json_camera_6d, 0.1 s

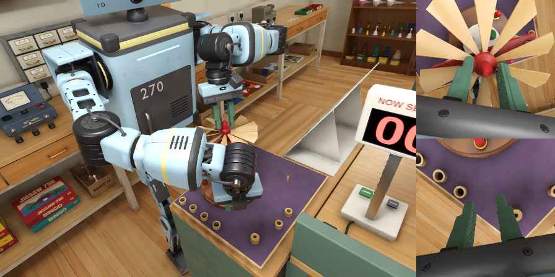R 71 177 675, 5 59 80, 99 -15 5, 26. L 48 -45 731, 14 89 42, -96 23 -17, 30. Base. Camera 665, -10 -81 -58
{"right": {"position": [0.071, 0.177, 0.675], "rotation": [-0.151, -0.790, 0.595, 0.987, -0.152, 0.050], "gripper": 0.026}, "left": {"position": [0.048, -0.045, 0.731], "rotation": [0.252, 0.382, -0.889, -0.957, 0.234, -0.170], "gripper": 0.030}, "base": [0.000, 0.000, 0.000]}

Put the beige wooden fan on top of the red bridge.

{"right": {"position": [0.071, 0.177, 0.675], "rotation": [-0.152, -0.790, 0.595, 0.987, -0.152, 0.050], "gripper": 0.026}, "left": {"position": [0.048, -0.045, 0.731], "rotation": [0.251, 0.382, -0.889, -0.957, 0.234, -0.170], "gripper": 0.034}, "base": [0.000, 0.000, 0.000]}
